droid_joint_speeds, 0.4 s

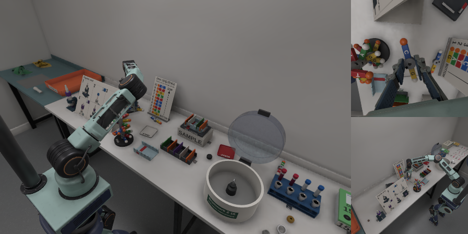R joints 6 64 68 70 -58 81 -55, 585 264 995, 1 0 -100, 93 35 1, 28. Torso joints 388. Base. Camera -128 -575 1687, 66 47 -58, 59 -81 2

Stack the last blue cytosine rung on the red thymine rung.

[0.10, -0.20, 0.05, 0.13, 0.16, 0.05, 0.71, 0.87, -0.002, 0.000, 0.000, 0.000]
